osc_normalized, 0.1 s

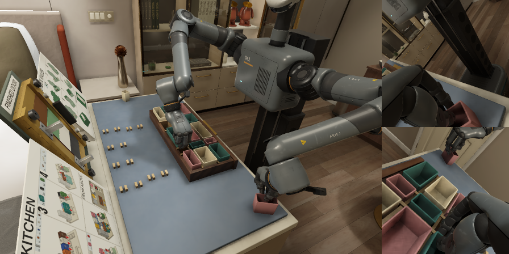R 504 82 76, -1 -6 -100, -11 99 -6, 0, tips 17 39 123, 24 54 124, 6 52 124, -13 42 57. L 360 405 67, -2 -2 -100, 52 85 -3, 0, tips 17 -36 124, 24 -53 125, 6 -54 125, -13 -40 66. Base. Camera 826 705 632, -41 -72 -56, -89 45 7

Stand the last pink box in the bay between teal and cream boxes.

[0.000, 0.000, 0.000, 0.000, 0.000, 0.000, 1.00, 0.000, 0.000, 0.000, 0.000, 0.000, 0.000, 0.000, 0.000, 0.000, 0.000, 0.000, 0.000, 0.003, -0.002, 0.016, 0.000, 0.000, 0.000, 1.00, 0.006, -0.026, -0.014, 0.000, 0.014, -0.006, 0.000, 0.013, -0.009, 0.000, 0.000, 0.000, 0.000, 0.000, 0.000]
